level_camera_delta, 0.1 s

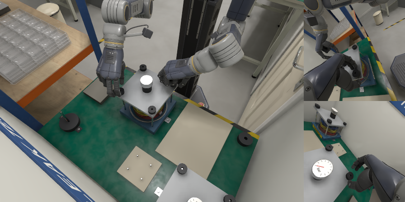R -122 509 387, -1 100 -6, -21 -6 -98, 39, tips 15 20 124, 24 74 126, 6 74 125, -10 40 66, -21 39 59. L 70 528 421, -6 100 2, 94 7 -33, 39, tips 15 -19 124, 24 -74 125, 6 -74 126, -10 -40 66, -22 -39 59. Base. Camera 691, -1 84 54, 100 2 0

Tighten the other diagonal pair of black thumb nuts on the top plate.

R500502500499468500501t500500500i500500500m500500500r500500500l500500500 L501499501500449500499t500500500i500500500r500500499l500499500
